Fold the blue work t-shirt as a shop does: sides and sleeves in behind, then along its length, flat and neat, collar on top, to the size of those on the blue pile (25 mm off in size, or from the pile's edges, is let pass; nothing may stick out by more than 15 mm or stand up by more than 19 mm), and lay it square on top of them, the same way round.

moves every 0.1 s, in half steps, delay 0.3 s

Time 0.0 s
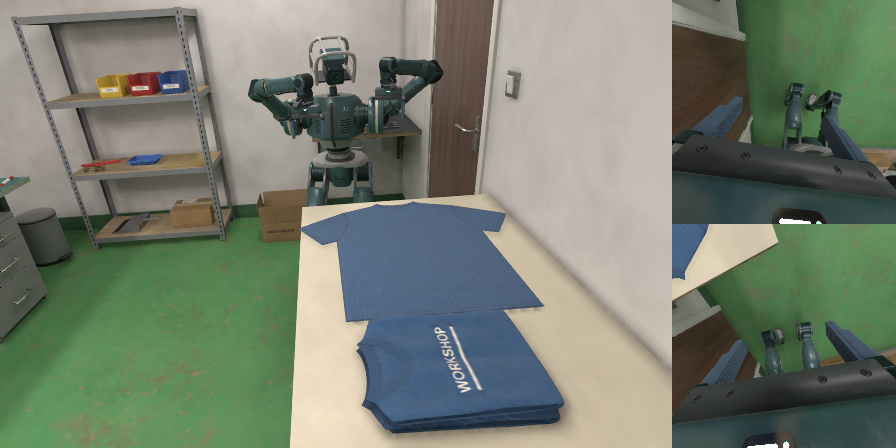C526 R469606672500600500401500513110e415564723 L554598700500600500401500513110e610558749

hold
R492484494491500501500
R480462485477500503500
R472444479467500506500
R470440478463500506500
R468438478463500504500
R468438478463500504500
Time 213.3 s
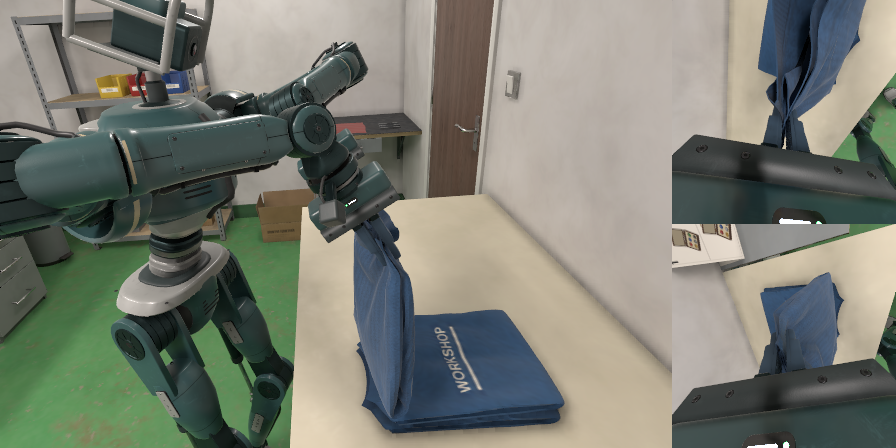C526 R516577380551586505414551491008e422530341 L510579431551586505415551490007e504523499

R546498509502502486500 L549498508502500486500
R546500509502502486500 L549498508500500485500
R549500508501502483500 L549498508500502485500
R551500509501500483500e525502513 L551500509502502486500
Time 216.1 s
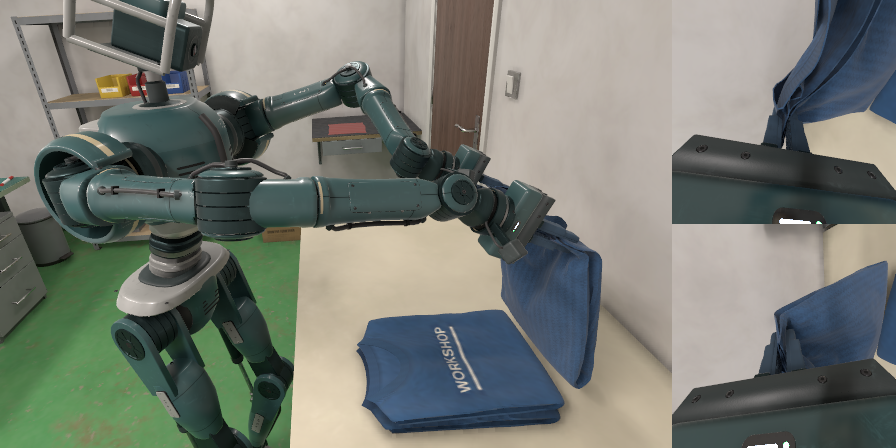C526 R586583392590543506457590497008e463550372 L582584443590542507458591497007e509534506

R515502500 L513502501
R511504500 L510502502499500497500
R508502501501500498500 L508502501
R504500500
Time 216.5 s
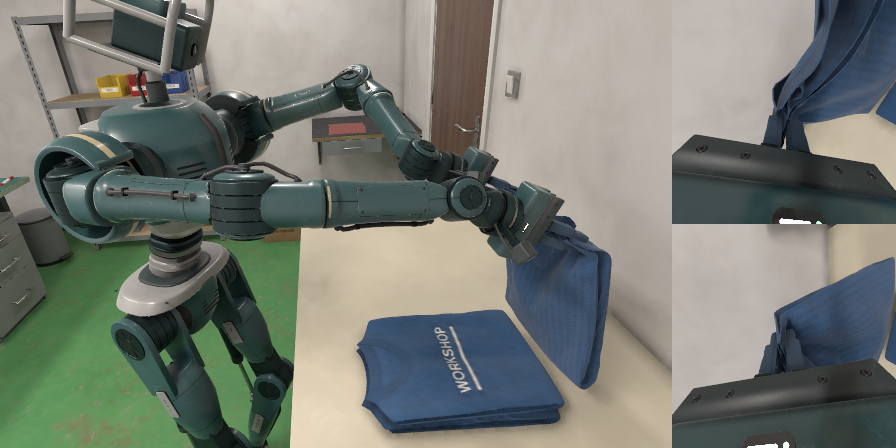C526 R589583393591541506459591497008e465553378 L586585443591542507459591497007e510536505

hold
hold
hold
hold
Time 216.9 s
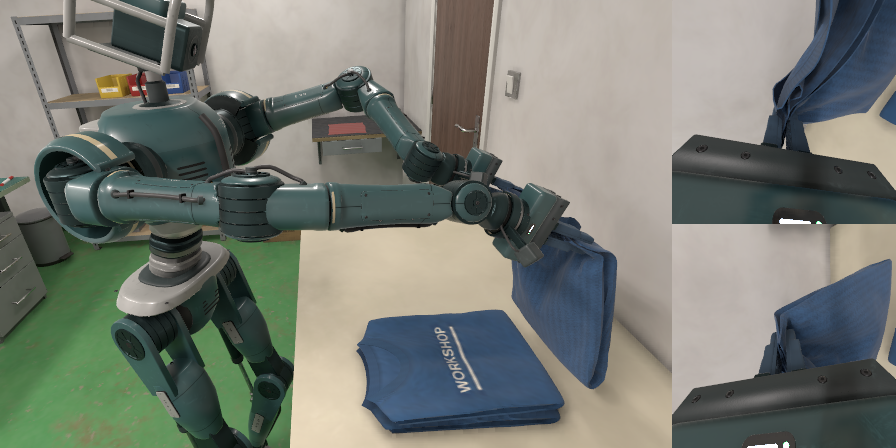C526 R591584393591541506459591497008e467555380 L588585444591541507459591497007e510537505

hold
hold
hold
hold
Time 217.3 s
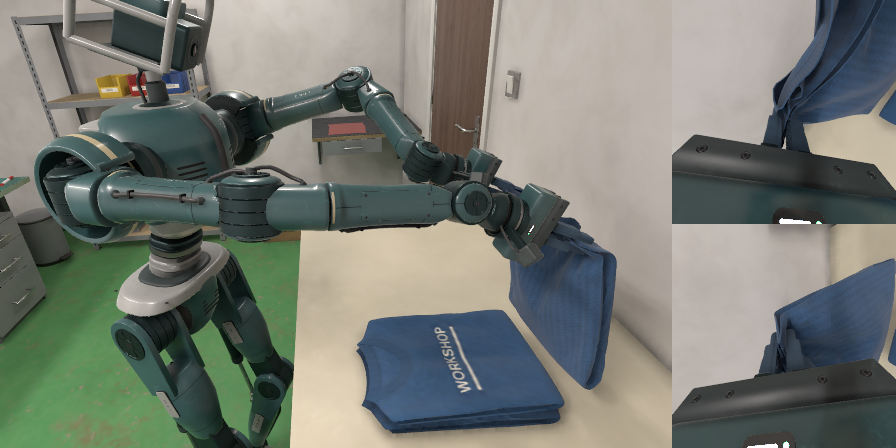C526 R591584393591541506459591497008e467555380 L588585444591541506459591497007e510537505

hold
hold
hold
hold
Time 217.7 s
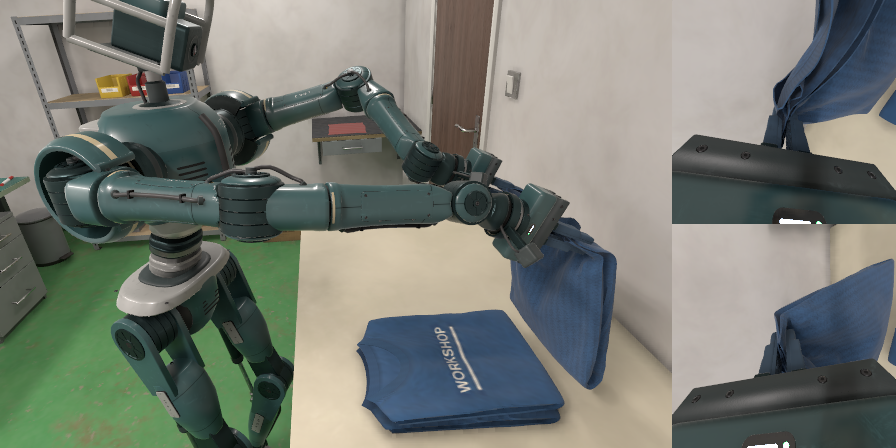C526 R591584393591541506459591497008e467555380 L588585444591541506459591497007e510537505

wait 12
R500506500 L500506500
R499514502 L498514499
R497520501 L497520501
R497520501500500500500 L497520501
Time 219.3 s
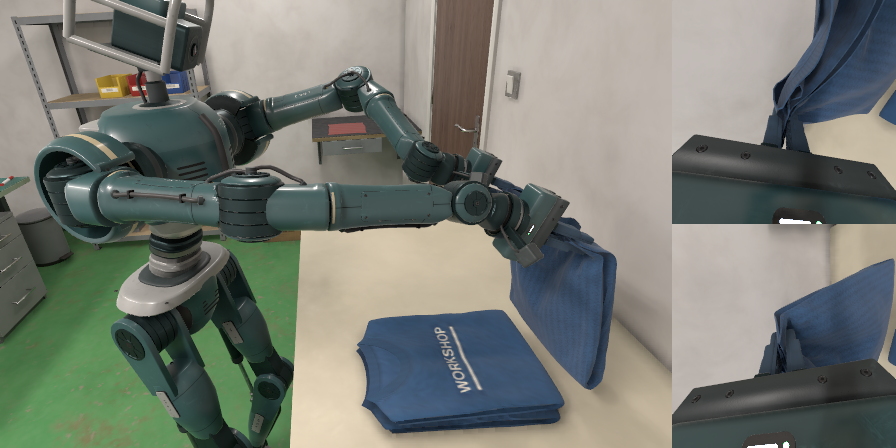C526 R591584393591541506459591497008e467555380 L588585444591541506459591497007e510537505

R496518500 L497518501500500500500
R496518500 L496518500
R494518499499500502500 L491520501501500503500
R490520498 L487520499
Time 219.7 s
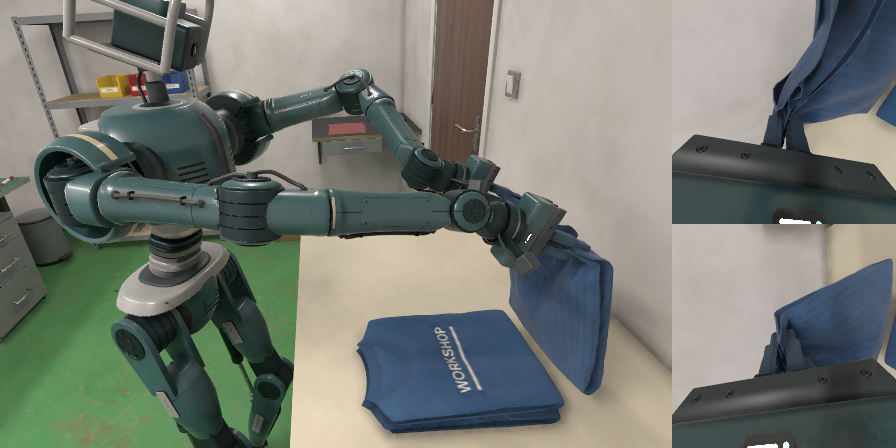C526 R591588393591541506459591497008e467556380 L587589444591541507459591497007e510538504

R485520500501500503500 L485520500499500502500
R481520498501500503500 L481520498499500502500
R478518499500500504500 L478520499500500504500
R477520499 L477520499
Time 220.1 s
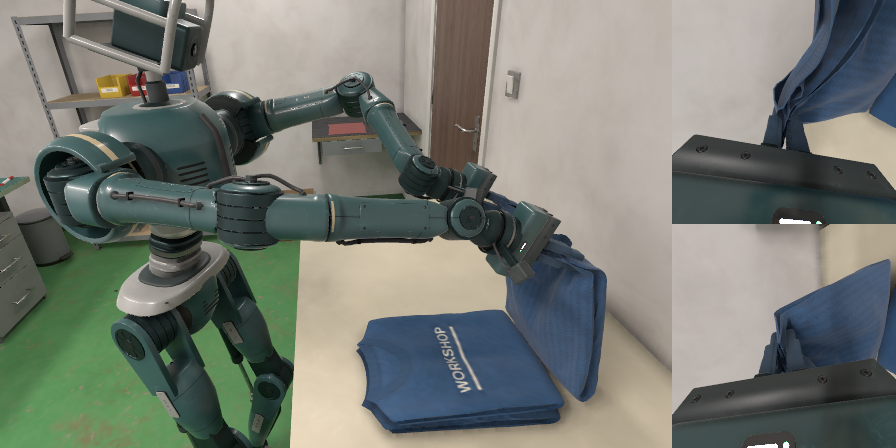C526 R589592393590542506458591497008e466557378 L585593444590542507458591497007e511540504

R475522498498500504500 L474522500498500504500
R473524497500500504500 L472524499498500504500
R470524498500498504500 L470524498500500504500
R468524497500498504500e486500472 L468524497500500504500
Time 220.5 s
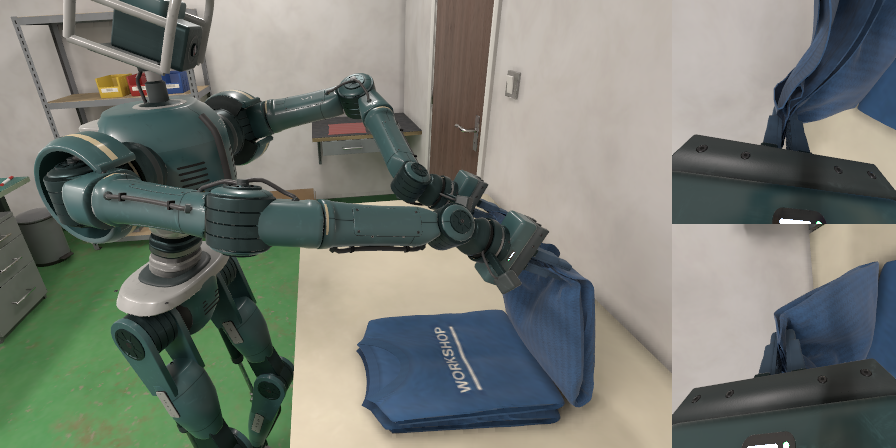C526 R584596393589545506456590497008e464556374 L581598443589545506456589497007e511541504

R467526497499500506500e485496474 L467526497499500506500
R467526497499500506500 L464526498499498506500
R464530498499500506500 L464530498499498506500
R463532495499500506500 L462532497499500506500
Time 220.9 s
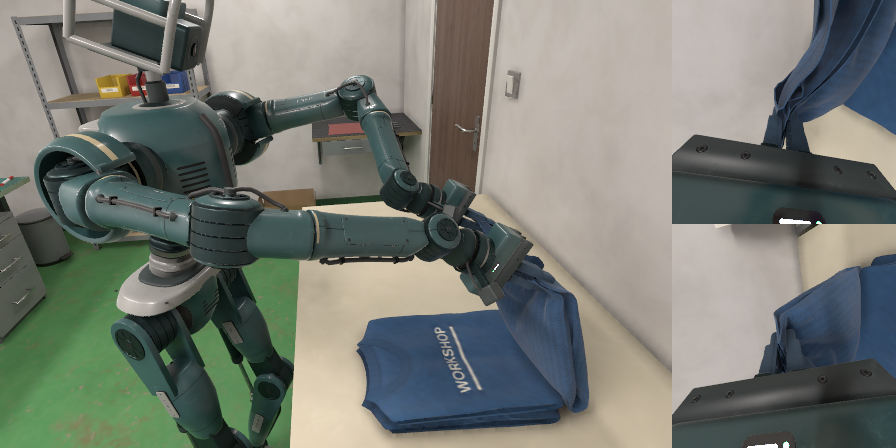C526 R578602392588548507452588497008e461557368 L574603443588548506452588496007e511542504

R462534497501500509500 L462534497501500509500
R462536497501500509500 L461534499501500509500
R462536497499500508500 L462534497499500508500
R464534498499500508500 L464532498499500508500
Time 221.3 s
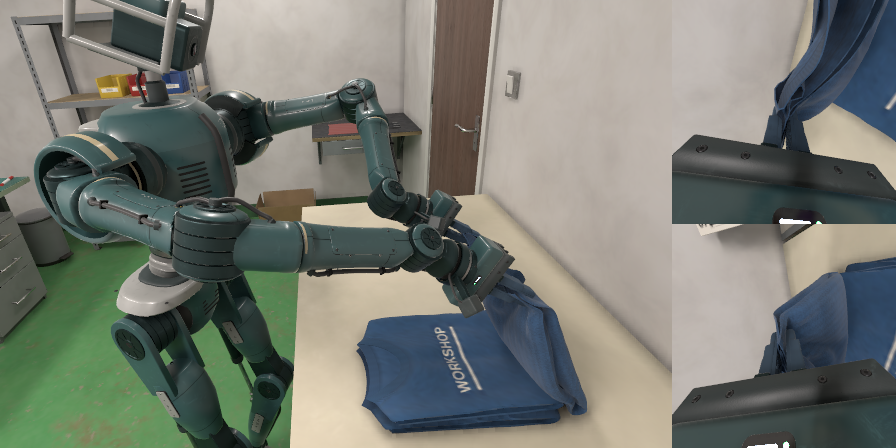C526 R571608391585552506448585496008e457558362 L567609442585552506448585496007e511543504

R466530498501500509500 L467530497499500508500
R468528497499500506500 L470528498499500506500
R471526496499498506500 L470528498501500507500
R473526497499500506500 L473526497501500507500
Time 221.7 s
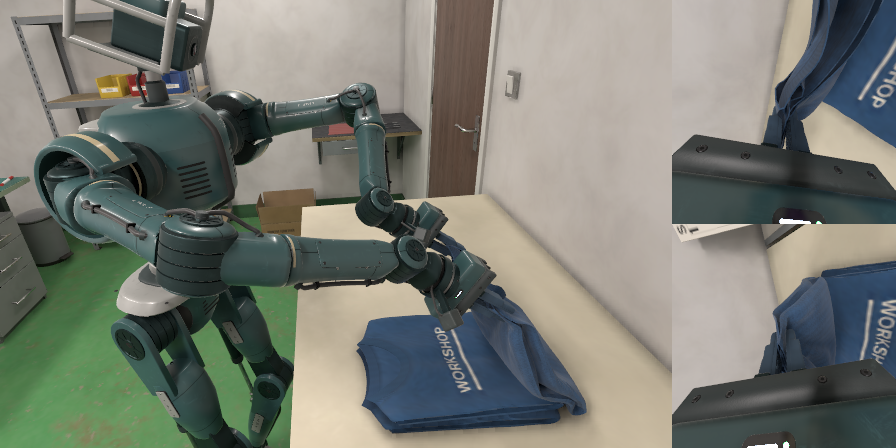C526 R563615391582557506443582496008e453559358 L559616441582557506443582495007e512546503

R475524498499500506500 L473524497499500506500
R477524499499500506500 L475522498499500506500
R477522497499500506500 L477522497499500506500
R480520496499500506500 L480520496
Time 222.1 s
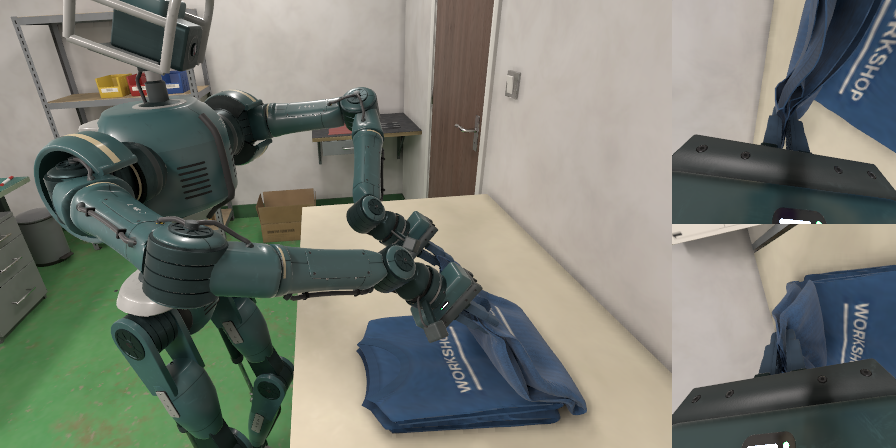C526 R557620390579561506439579495008e451561355 L553621441579561506439579495007e512548501

R486512498 L487512499499500502500
hold
hold
hold
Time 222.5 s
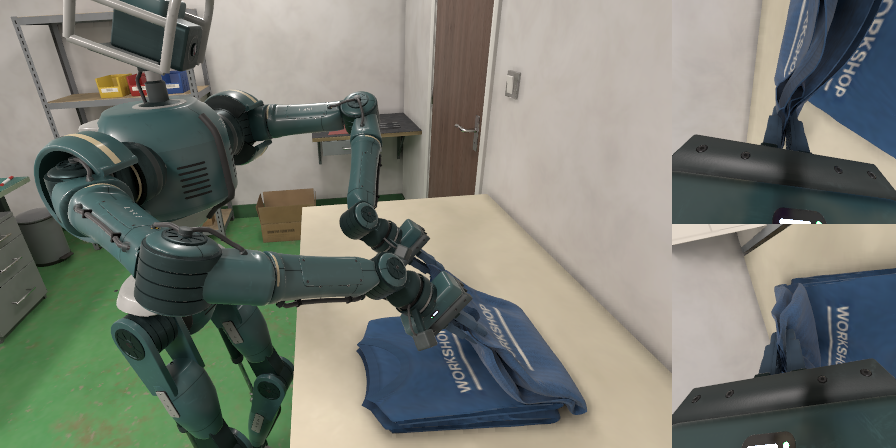C526 R552625390576564506436577495008e449562353 L548626440577564506436577495007e512551500

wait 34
Le501506503
hold
Re502496501 L500500500e500506504
Le500506504
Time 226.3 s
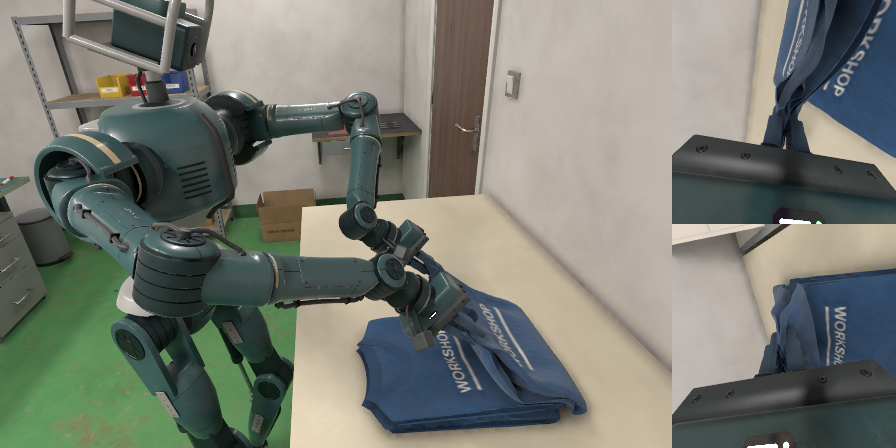C526 R552625390576564506436577495008e449562353 L548626440577564506436577495007e512551500

R500498500e499502497 Le500506504
Re499504497 L500496500e500504504
Re497508497 Le499508506
Re497508497 Le499510506
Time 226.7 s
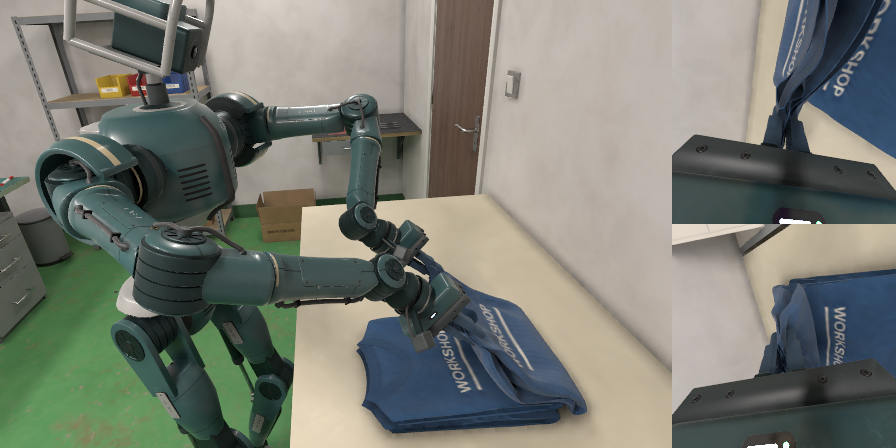C526 R552625390576564506436577495008e449562353 L548626440577564506436577495007e512552501

R500498500e497510497 Le499512508
Re497510497 Le499512508
Re497514497 Le499514508
Re496512498 L499498502e497512507
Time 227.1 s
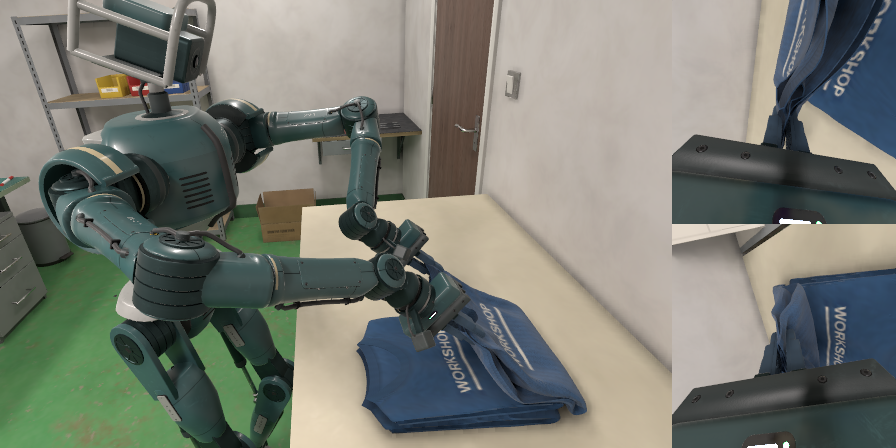C526 R552625390576564506436577495008e448563352 L548626440577564506436577495007e512554502

Re496514498 Le496516509
Re494518498 Le496520509
R500498500502500501500e494518498 Le496520509
Re494518498 Le497520507
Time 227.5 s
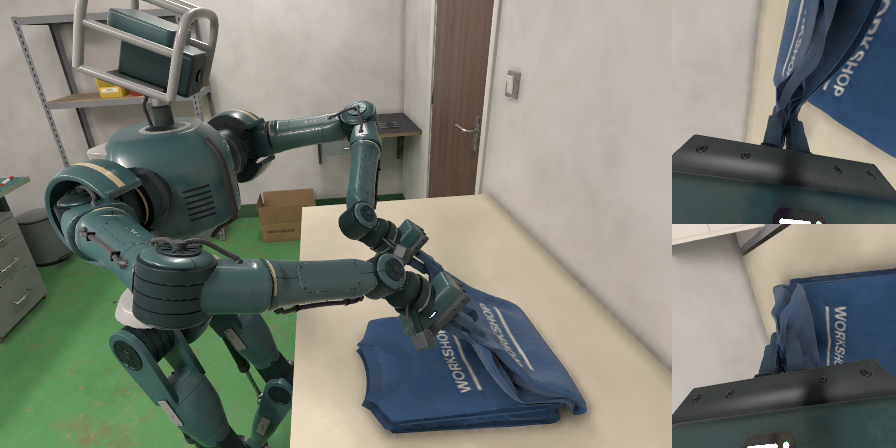C526 R552624390576564506436577494008e448566352 L548626440577564506436577495007e511556504

Re496516500 Le495518507
Re496518500 Le495520507
Re496520500 L499500502502500501500e495520507
Re496518500 Le495520507
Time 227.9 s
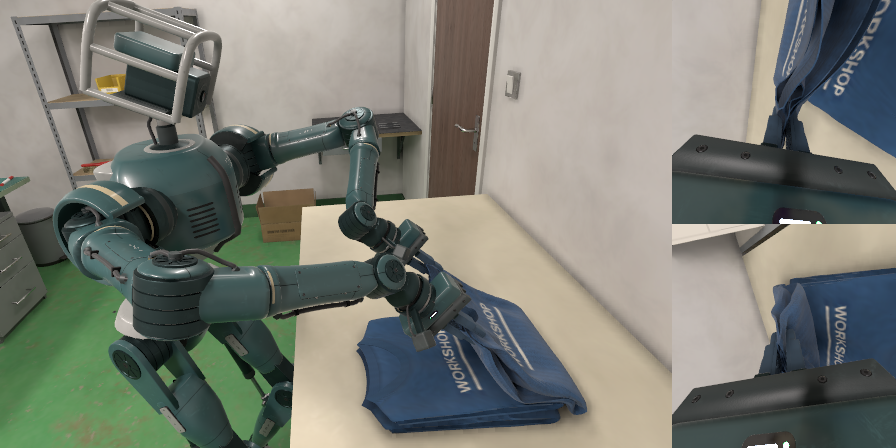C526 R552625390576564506436576495008e446570351 L548626440576564506436577495007e511561506

R500500500e496520500 Le493520506
Re495522502 Le493522506
Re495524502 L500502500e493524506
Re495524502 Le493524506
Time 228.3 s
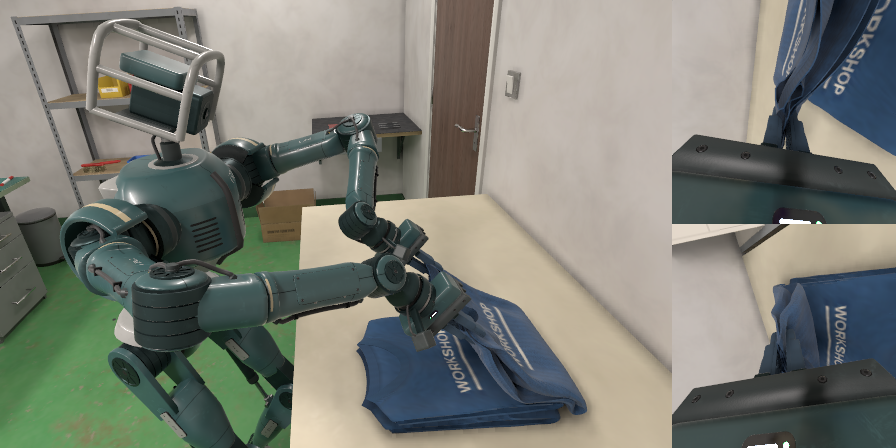C526 R552624390576564506436576495008e445573351 L548626440576564506436576495007e510564507

Re495524502 Le493524506
Re495524502 Le493524506
Re497522503 Le493522506
Re497520503 Le494518504
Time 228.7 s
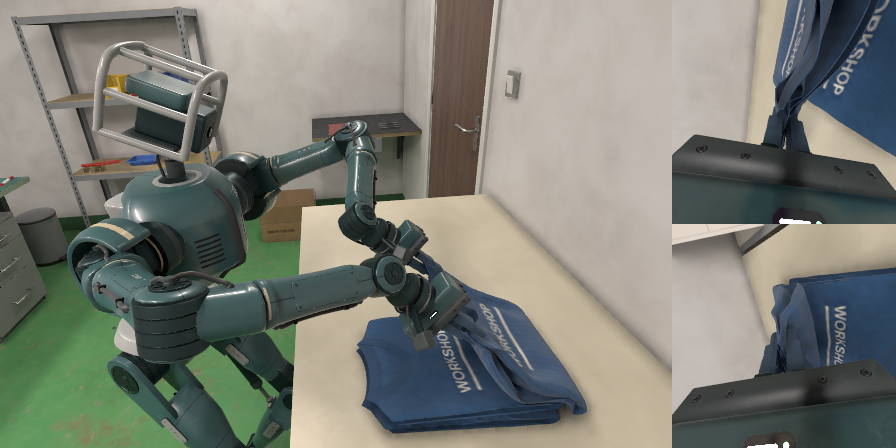C526 R552625390576564506436577495008e444580352 L548626440576564506436576495007e508571509

R500502500e499516502 L499500502e495514502
Re499514502 Le497512501
Re499512502 Le497512501
L500502500
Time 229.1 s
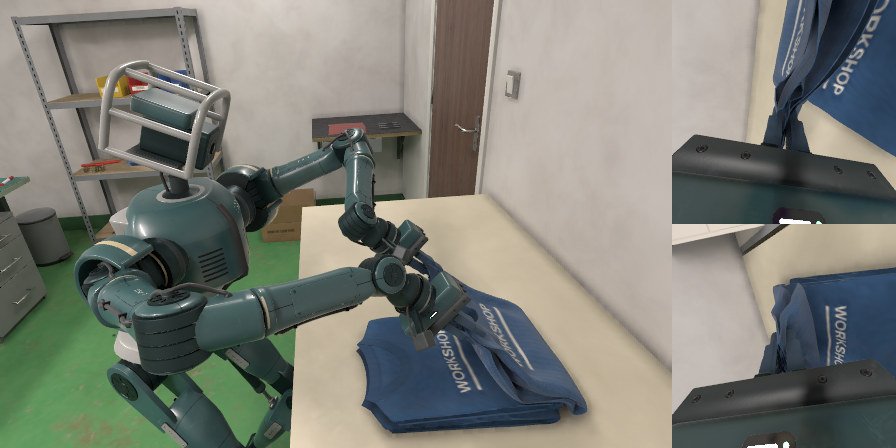C526 R552625390576565506436576495008e443583352 L548626440576565506436576495007e507574510

hold
Re500504500 Le499502497
hold
hold
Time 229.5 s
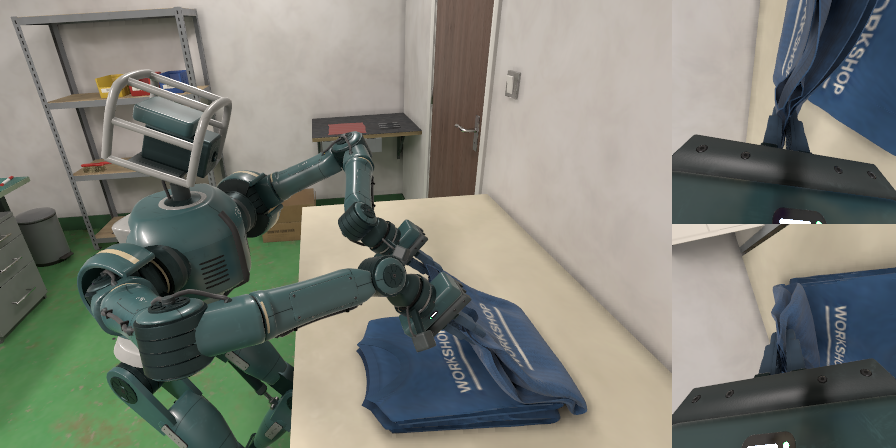C526 R552625390576564506436576495008e443585352 L548626440576565506436576495007e506576510

hold
hold
hold
hold
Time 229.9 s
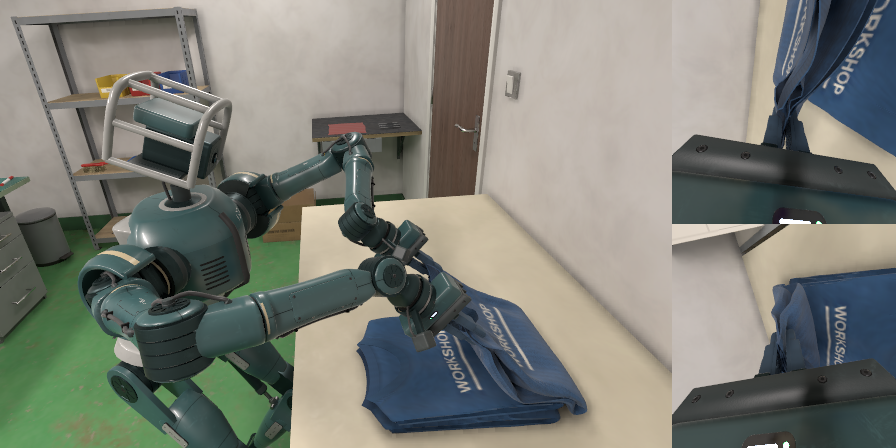C526 R552625390576564506436576495008e443586352 L548626440576565506436576495007e506576510

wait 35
R491510501 L490510498501500498500
R481520498501500498500 L482518497
R476526496 L477524497501500498500
R477524497499500497500 L477524497
R477524497499500497500 L477526499501500498500
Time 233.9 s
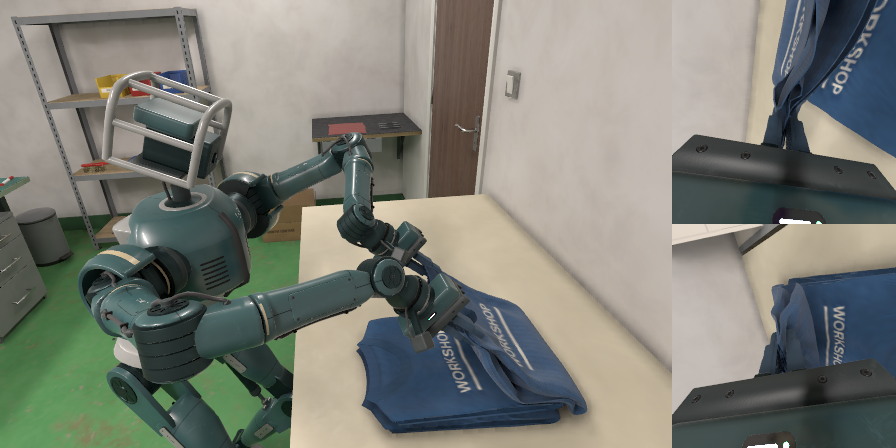C526 R551626390576564506436577495008e443586352 L547627440577564506436577495007e506576510

R477524497 L477526497500500496500
R476526496501500498500 L477526497
R477526499502500496500 L477526497
R477526499 L477524499501500498500
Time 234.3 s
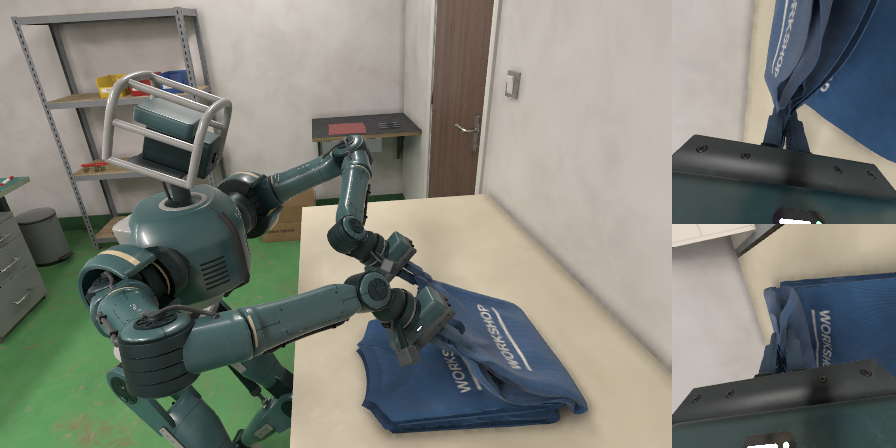C526 R546631389578563506438578495008e439588348 L542632439578563506437578495007e506578508

R477526497501500498500 L475526498502500496500
R475526498500500496500 L475528498500500496500
R475528498 L477528499
R475528498502500496500 L475526498499500497500
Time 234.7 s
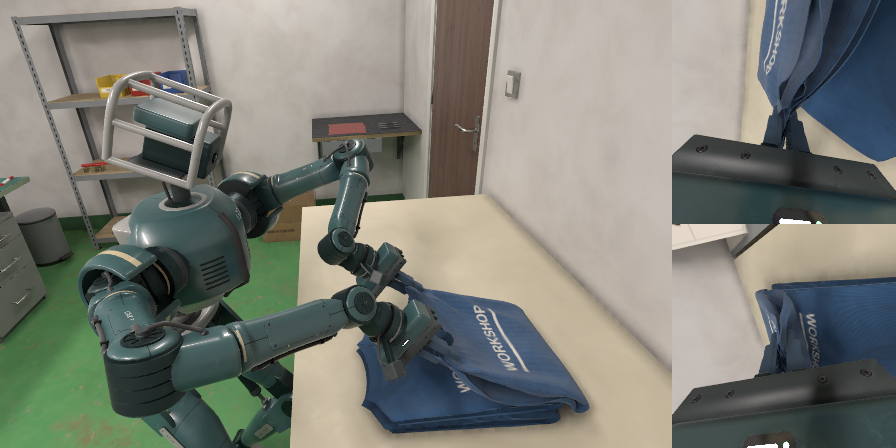C526 R542636388579561506439579495008e436591345 L537638439579561506439579495007e507579505

R476526496502500496500 L476526496502500496500
R476526496e483514488 L476526496502500496500
R477524497499500497500e483514488 L477524497500500496500
R478524499500500496500e483518488 L479522498
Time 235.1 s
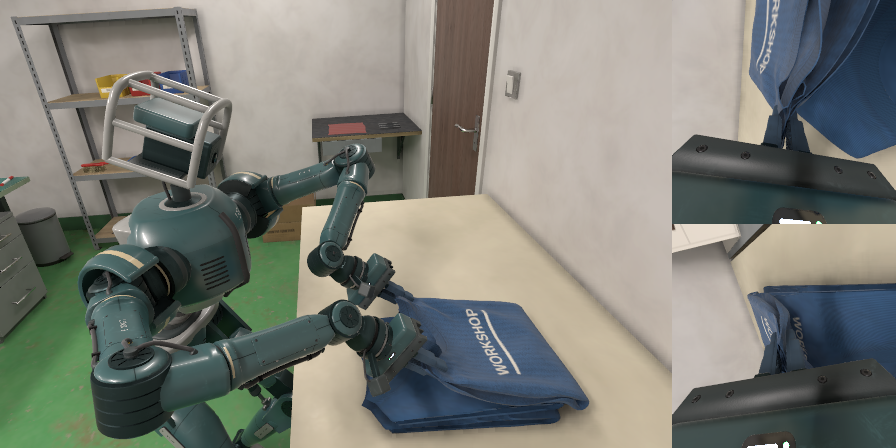C526 R536643387581558507442581496008e431596341 L532644438581559507442581495007e507582500

R479522498 L481522498501500498500
R482520497502500496500 L481522498502500496500
R482520497 L481520498500500496500
R484518497499500497500 L484516497
